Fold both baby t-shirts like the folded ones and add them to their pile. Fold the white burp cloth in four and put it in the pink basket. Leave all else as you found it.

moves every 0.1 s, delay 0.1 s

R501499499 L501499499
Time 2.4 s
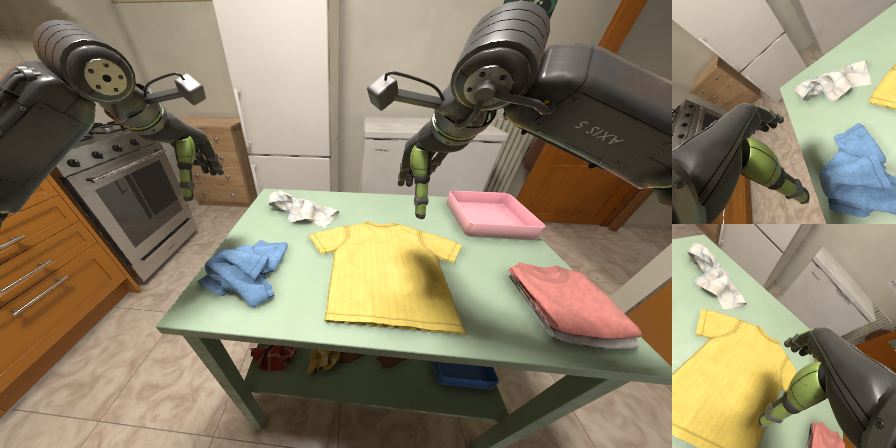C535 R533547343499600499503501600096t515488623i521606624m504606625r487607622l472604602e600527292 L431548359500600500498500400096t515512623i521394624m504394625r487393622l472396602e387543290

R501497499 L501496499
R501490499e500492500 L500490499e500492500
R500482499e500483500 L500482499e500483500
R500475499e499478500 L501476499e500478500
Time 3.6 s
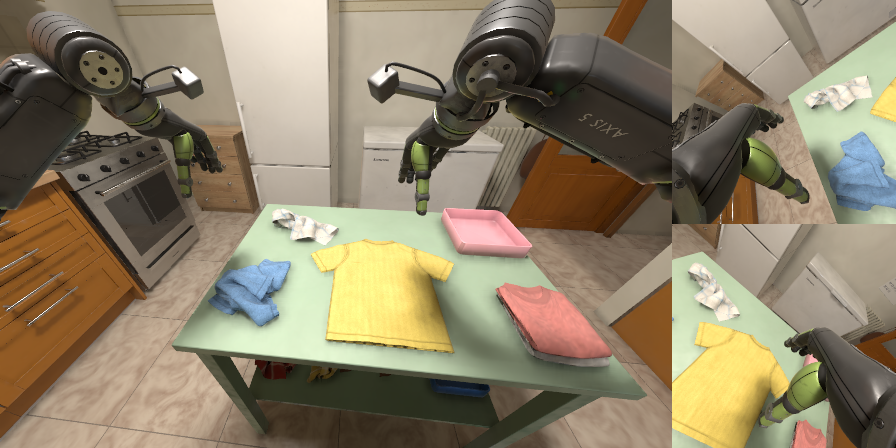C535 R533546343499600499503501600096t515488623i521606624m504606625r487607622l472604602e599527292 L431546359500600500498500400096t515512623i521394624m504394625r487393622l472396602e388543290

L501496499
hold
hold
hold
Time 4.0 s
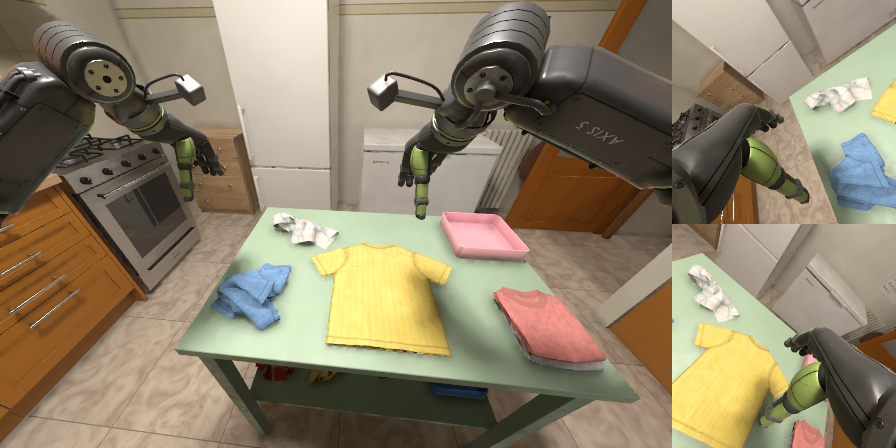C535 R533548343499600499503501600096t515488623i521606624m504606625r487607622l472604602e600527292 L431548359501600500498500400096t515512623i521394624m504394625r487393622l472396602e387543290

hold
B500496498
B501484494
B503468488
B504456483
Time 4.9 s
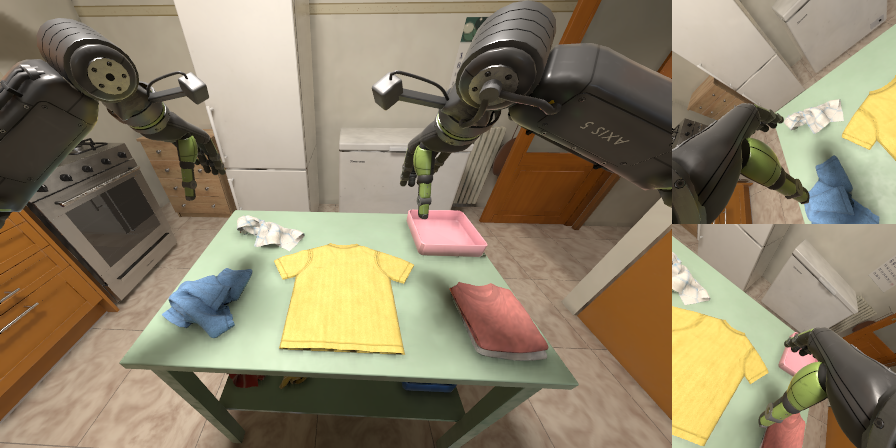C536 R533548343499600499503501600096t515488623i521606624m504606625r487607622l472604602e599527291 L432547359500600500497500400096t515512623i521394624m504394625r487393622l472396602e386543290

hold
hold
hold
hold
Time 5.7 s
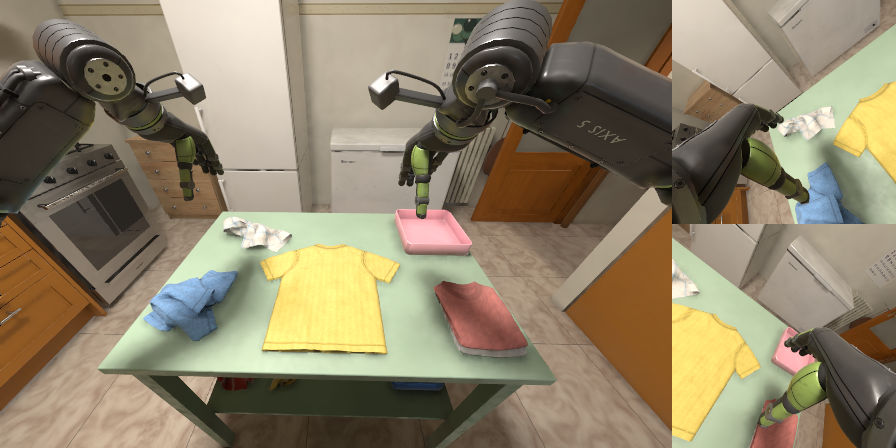C535 R533547343499600499503501600096t515488623i521606624m504606625r487607622l472604602e600527292 L431548359500600500498500400096t515512623i521394624m504394625r487393622l472396602e387543290

hold
hold
hold
R499501498499499501500
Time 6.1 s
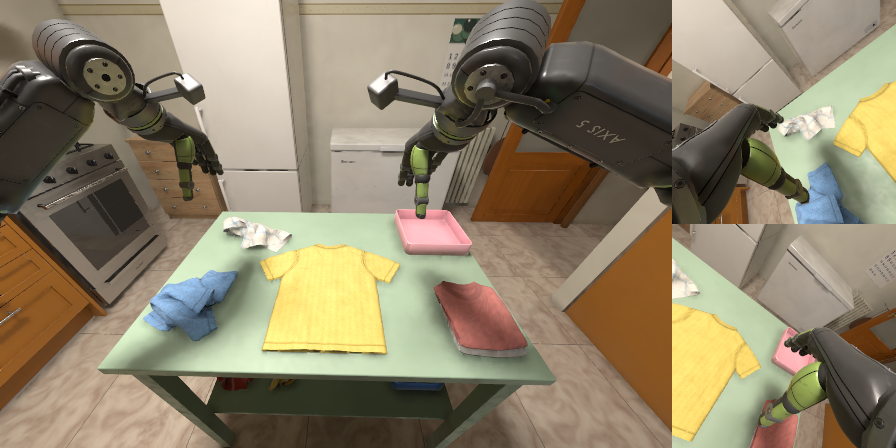C535 R533547343500600499503501600096t515488623i521606624m504606625r487607622l472604602e600526292 L431548359501600500498500400096t515512623i521394624m504394625r487393622l472396602e387543290

R493504497498498503500
R486508496497496506500
R481511494495495508500e498505504
R475514492493494510500e498506504
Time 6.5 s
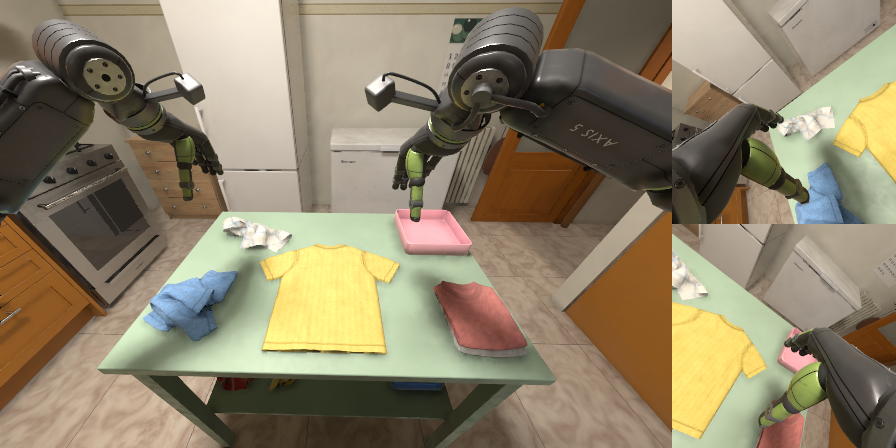C535 R529549342495600496499504600096t515488623i521606624m504606625r487607622l472604602e600528293 L431548359501600500498500400096t515512623i521394624m504394625r487393622l472396602e387543290

R469516488491493513500e497509506
R464518484489492516500e497514508
R460517480487492518500e497514508
R457515476485493521500e496515508
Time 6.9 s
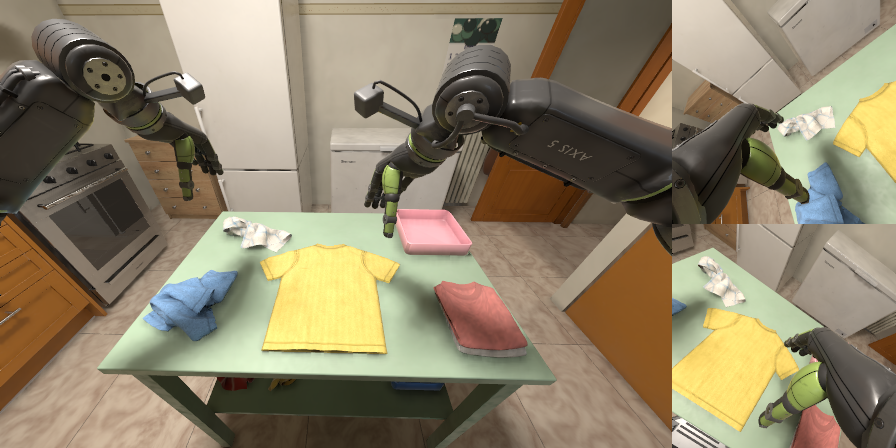C535 R516556337478596482487516598096t515488623i521606624m504606625r487607622l472604602e598532295 L431548359501600500498500400096t515512623i521394624m504394625r487393622l472396602e387543290

R454512472482493524500e496520509
R454507469479494526500e496522509
R454501468476496528500e495524509
R455494468473498529500e493524509
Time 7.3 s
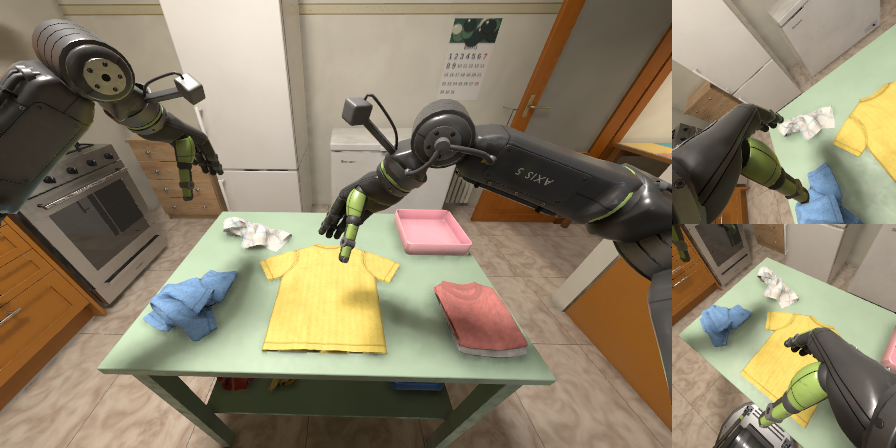C535 R495561325452575455469533589096t515488623i521606624m504606625r487607622l472604602e596539299 L431548359501600500498500400096t515512623i521394624m504394625r487393622l472396602e387543290

R457487470469501530500e494527508
R462480475466504531500e494530507
R468475483463506530500e493532506
R474473494459508529500e492533505
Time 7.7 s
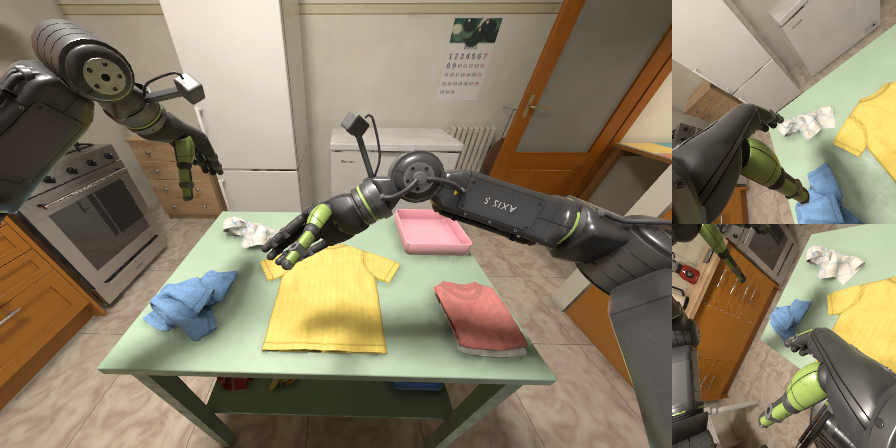C535 R475554312429523434451552570096t515488623i521606624m504606625r487607622l472604602e594550303 L431548359501600500498500400096t515512623i521394624m504394625r487393622l472396602e387543290

R479474506456511528500e493534503
R485479518452514526500e491533502
R491487530448515523500e492534500
R496498540444516520500e489531500
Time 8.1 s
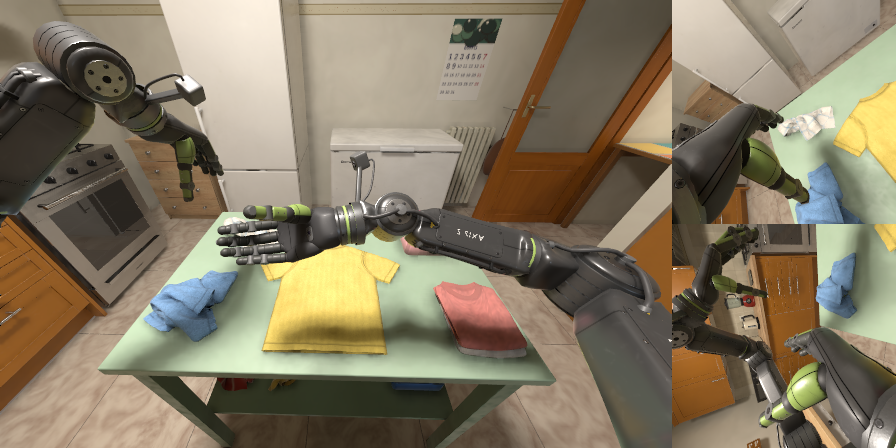C535 R466541315424453455436565541096t515488623i521606624m504606625r487607622l472604602e590564304 L431548359501600500498500400096t515512623i521394624m504394625r487393622l472396602e387543290

R499511547440517516500
R499526547438515513500
R499535543437513511500
R499541536437512509500
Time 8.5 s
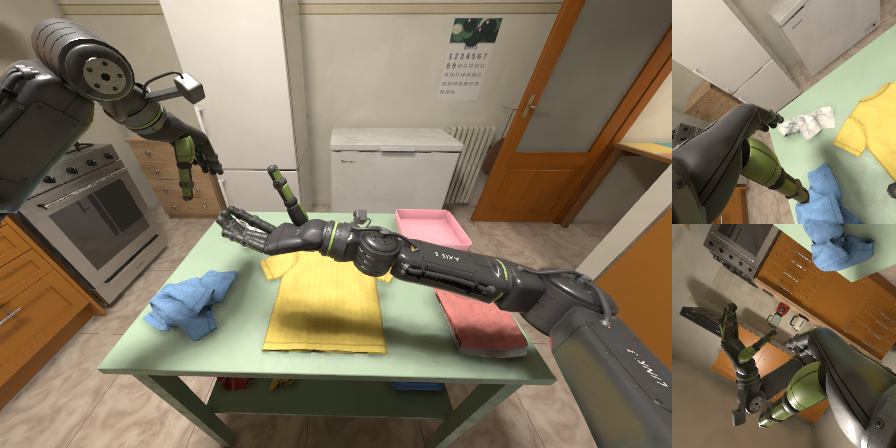C535 R464545337438427529424565499096t515488623i521606624m504606625r487607622l472604602e585575304 L431548359501600500498500400096t515512623i521394624m504394625r487393622l472396602e387543290

R498543526439510507500
R496544515441509506500
R496542505444509506500
R496538496446509505500e487493506
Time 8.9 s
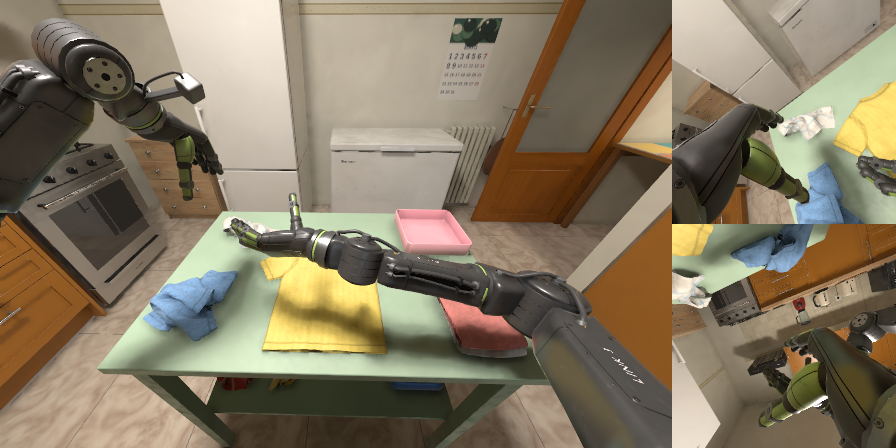C535 R464566352454477585414536463096t515488623i521606624m504606625r487607622l472604602e580577306 L431548359501600500498500400096t515512623i521394624m504394625r487393622l472396602e387543290

R496535490449510504500e488487507
R497531484452511502500e489485507
R498528478455511501500e489487506
R500524474457512500500e490488505
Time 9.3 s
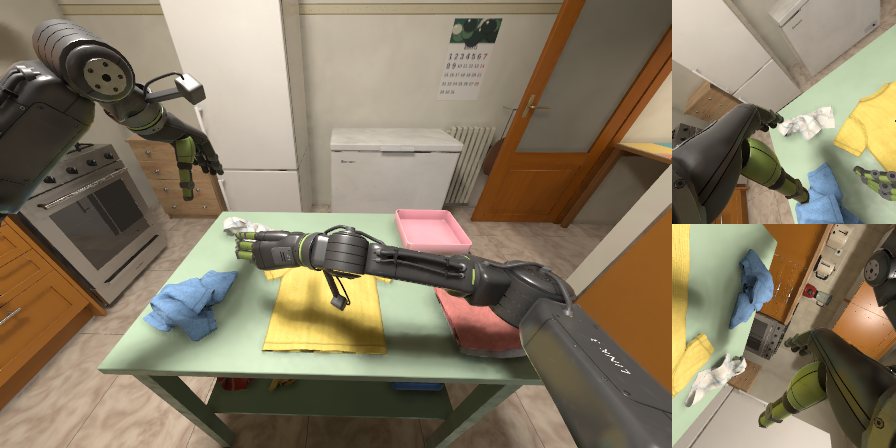C535 R462585348467542584407501463096t515488623i521606624m504606625r487607622l472604602e575573308 L431548359501600500498500400096t515512623i521394624m504394625r487393622l472396602e387543290

R501520473461512498500e490487505
R502516472465511496500e491489504
R503512471468511496500e490489504
R504509472472510495500e492491503
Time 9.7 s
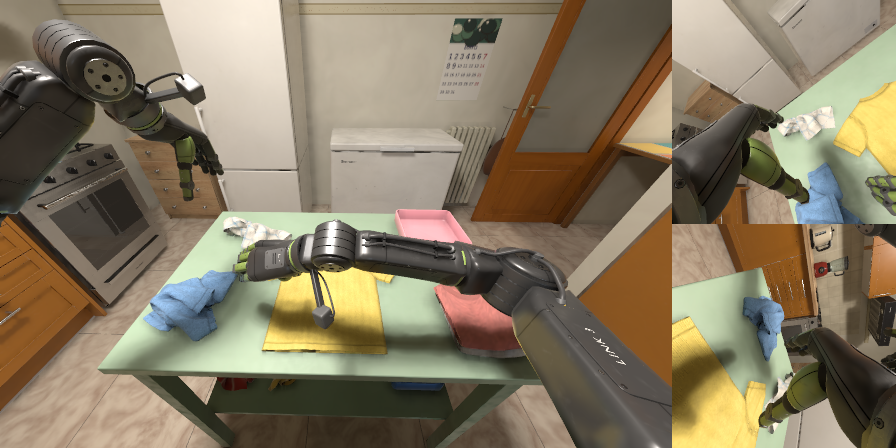C535 R463596335481584551402488484096t515488623i521606624m504606625r487607622l472604602e570568310 L431548359501600500498500400096t515512623i521394624m504394625r487393622l472396602e387543290

R504507474475509495500e493493502
R503503477479508495500e493492502
R504503480482507495500e494493502
R504501483486506496500
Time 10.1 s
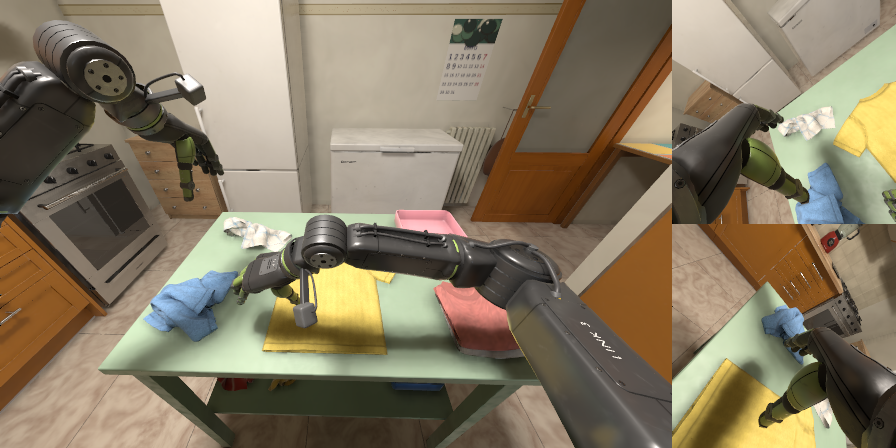C535 R465600323493598518400492502096t515488623i521606624m504606625r487607622l472604602e567565311 L431548359501600500498500400096t515512623i521394624m504394625r487393622l472396602e387543290

R503499486489505496500
R502499490493503497500
R502499494496502499500
hold
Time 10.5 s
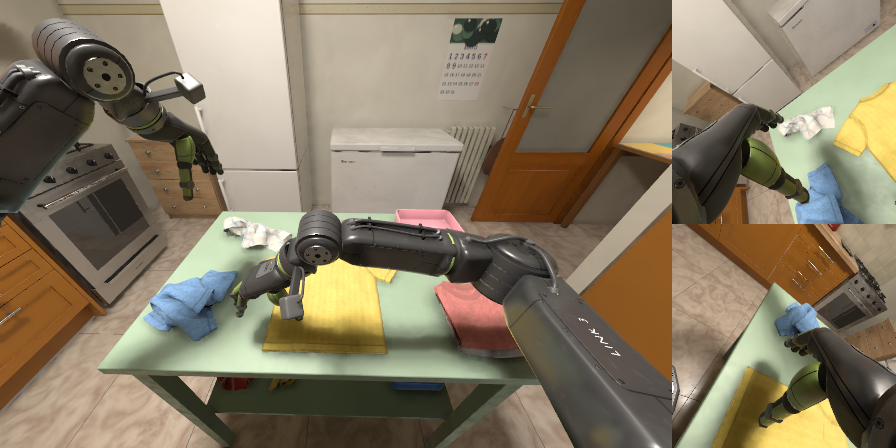C535 R466600317500600501401500511096t515488623i521606624m504606625r487607622l472604602e566563312 L431548359501600500498500400096t515512623i521394624m504394625r487393622l472396602e387543290

hold
hold
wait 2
R502499498
R502498498
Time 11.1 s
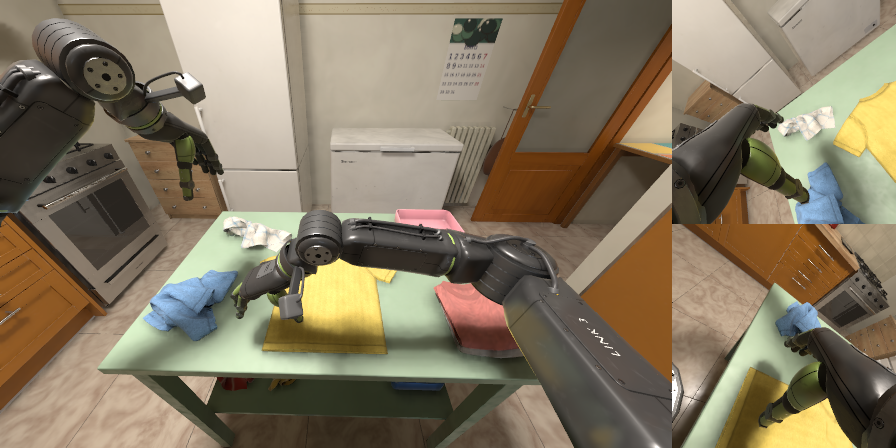C535 R466600316500600500401500511096t515488623i521606624m504606625r487607622l472604602e566563312 L431548359501600500498500400096t515512623i521394624m504394625r487393622l472396602e388543290

hold
hold
hold
Rt500510501i500490501m500489500r500489500l500492504 L503501502500504500500t500490501i500510501m500511500r500511500l500508504
Rt500512501i500488501m500488500r500488500l500491505 L506503505500508500500t500489501i500512501m500512500r500512500l500509505
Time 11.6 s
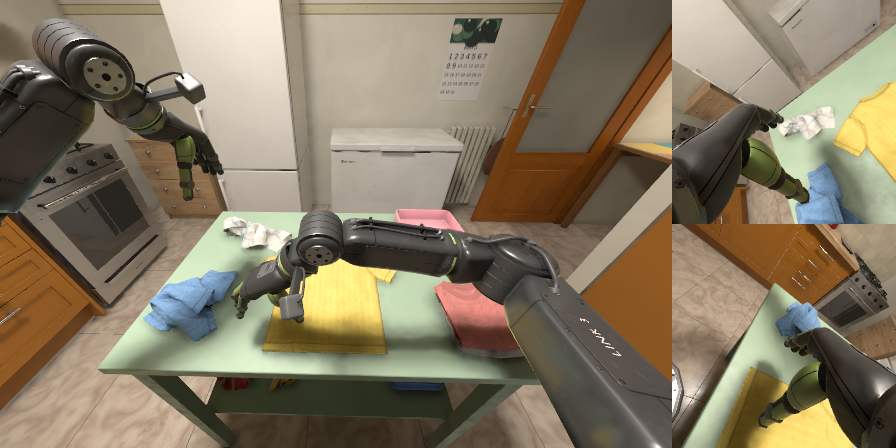C535 R466600316500600500401500511096t515488623i521606624m504606625r487607622l472604602e566563312 L431548359501600500498500400096t515512623i521394624m504394625r487393622l472396602e387543290

R501500499t500513501i500487501m500488500r500489500 L509507509500512500500t500487501i500513501m500512500r500512500
Rt500512500i500489500m500488500r500488500l501493503 L511511511500515500500t500488500i500511500m500512500r500512500l501507503
R500501499t500512500i500489500m500488500r500488500l501491503 L511514511500517500500t500488500i500511500m500512500r500512500l501509503
R500502499t500512500i500490500m500488500r500488500l501490502 L510516511501518500500t500488500i500510500m500512500r500512500l500510502
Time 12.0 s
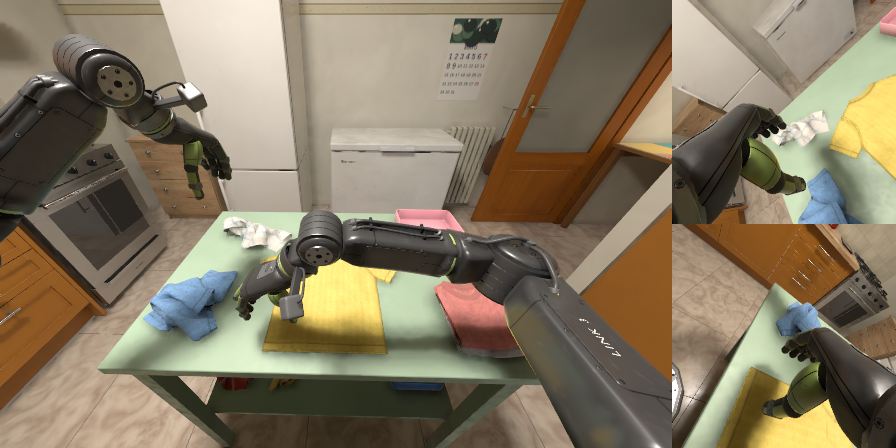C535 R466600316500600500401500511074t515502625i521590626m504592625r488593622l472595607e566563312 L434551362500600499481499402074t515498625i521410626m504408625r488408622l472405607e389545292

R500502499t500512500i500489500m500488500r500488500l500486501 L510518510501517500500t500488500i500511500m500512500r500512500l500514501
R500502499500500499500t500511500i500489500m500489500r500489500l500489500 L510520509500517500500t500495500i500502500m500501500r500505500l500507500
R500503499t500503500i500498500m500499500r500494500l500494500 L509522509500517500500t501483498i500509499m500504499r500505500l500506500
R500503499500500500500t501516497i500491498m500495499r500496500l500496500 L508524508500518500500t500498500i500503500m500503500r500502500
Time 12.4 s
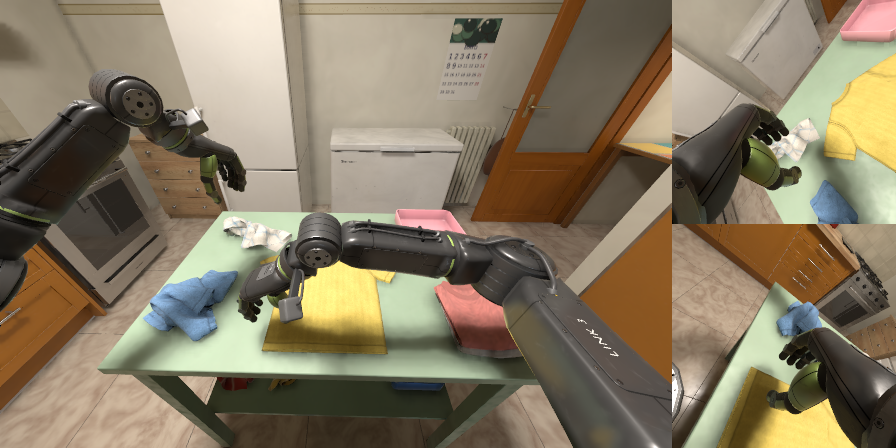C535 R466601316500600500401500511045t515517625i521576626m504576625r488577622l473579609e566564312 L438559367500600500456500410047t515484624i521422626m504422625r488422622l473420609e390550294

R500504499t500501500i500497500m500499500 L508526507500518500500t500489498i500509499m500506499
R500505499t501515497i500489498m500493499 L508527506501517500500t499505500i500499500m500502500
R500505499t499496501i500501501m500500501 L507528506501517500500t500504500
R500505499t499496501m500499500 L507529505500517500500t500506501e506511505
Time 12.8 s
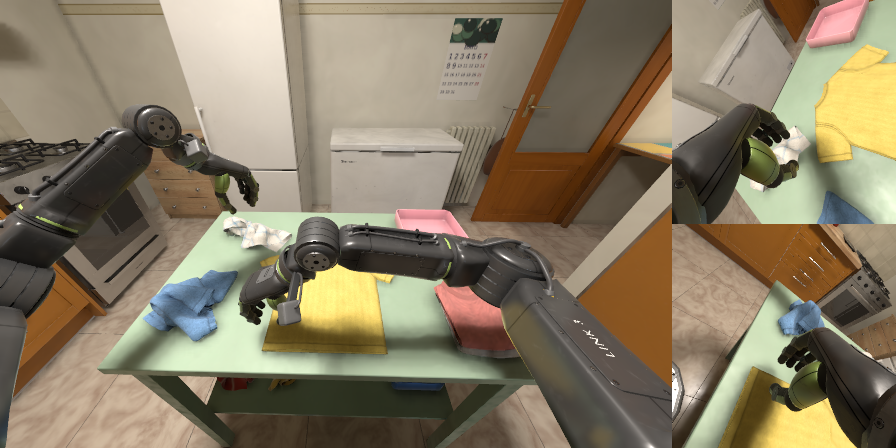C535 R466604316500600500401500512031t516525624i521570625m504573625r488573622l473575609e565565312 L441571371500600500434500425033t515475623i521428625m504425625r488424622l472422609e392556296

R499506499i500505501 L507531504500517500500
R499506499 L506531503500517500500
R500506499 L505532502500517500500
R500506499 L505533501500518500500
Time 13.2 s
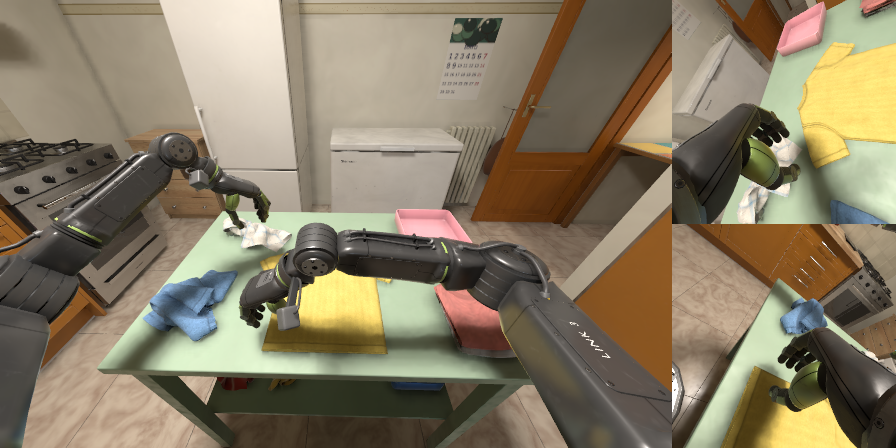C535 R465606316500600500401500511035t515522625i521572626m504572625r488573622l473575609e565566312 L444584373500600500417500444041t515481624i521425625m504425625r488424622l472422609e395562298

R500507499e499500500 L505534501500518500500
R499509499e497501500 L504535500500517500500
R499511499 L503538499501514500500
R499514499 L503541499501512500500
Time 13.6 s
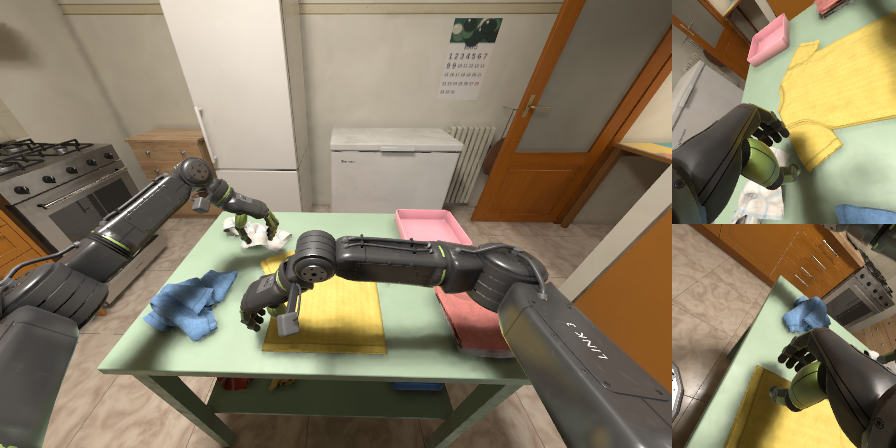C535 R464610316500600500401500511036t514522625i521572626m504572625r488573622l473575609e565567311 L445600374500600499406500467041t515481624i521425625m504425625r488424622l472422609e400568301

R499513499 L502535499500509500500
R499509499 L502524499500506501500
R500504499 L502512498500503501500
hold
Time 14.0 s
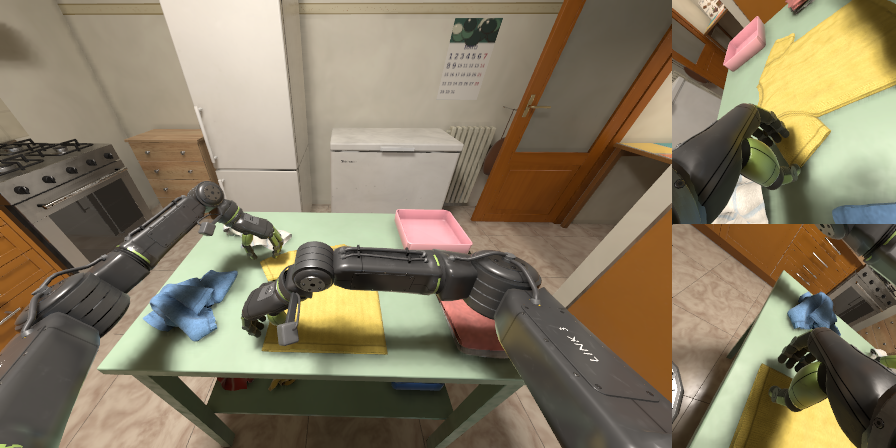C535 R464616316500600500401500512036t515522625i521572626m504572625r488573622l473575609e564571311 L446615374500600500402500481041t515481624i521425625m504425625r488424622l472422609e404574301

hold
L500498499
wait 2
L501498499
L502497499
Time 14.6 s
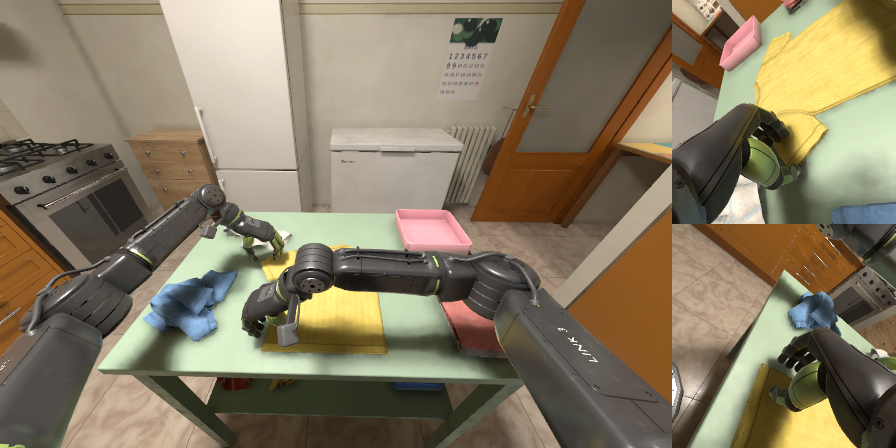C535 R464616316500600500401500511036t514522625i521572626m504572625r488573622l473575609e564571311 L446616374500600500402500482041t515481624i521425625m504425625r488424622l472422609e404575302

hold
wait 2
R501500499 L501500499
R502502499 L501502499
R502504499 L502504499501501500500
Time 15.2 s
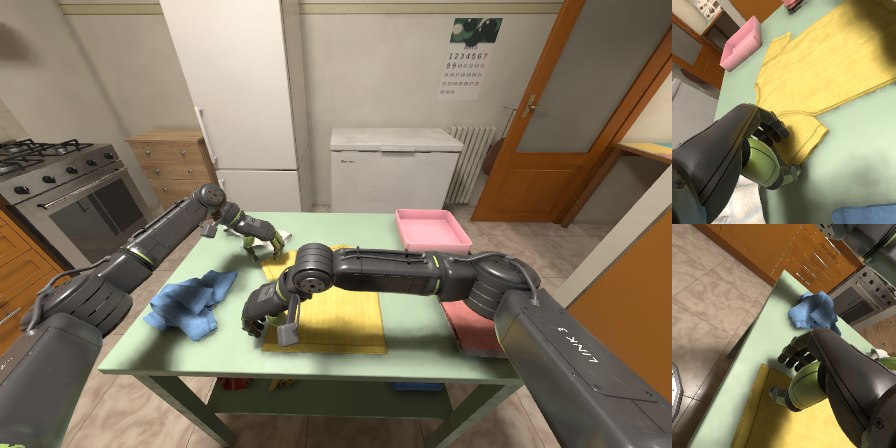C535 R464616316500600500401500512036t514522625i521572626m504572625r488573622l473575609e564571311 L446616374500600500402500482041t515481624i521425625m504425625r488424622l472422609e404575302

R502504499 L503504500
R502504499 L503504500
R502504499 L502504499
R502504498 L502504499
